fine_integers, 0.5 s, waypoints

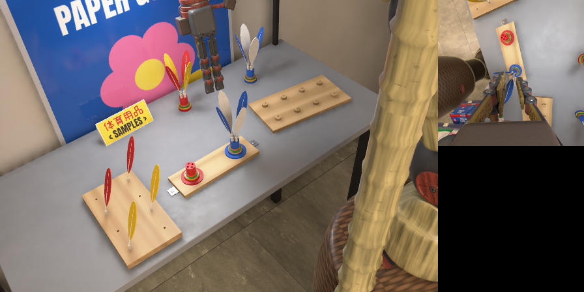R 580 202 225, -29 -2 -96, 95 7 -29, 22. Base. Camera -275 441 873, 69 -20 -70, -34 -94 -7
58047,20178,22528,-19881,-21471,3212,2200,0,0,0

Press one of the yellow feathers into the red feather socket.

49969,30390,21032,-25725,-12745,1962,2200,5,8,2
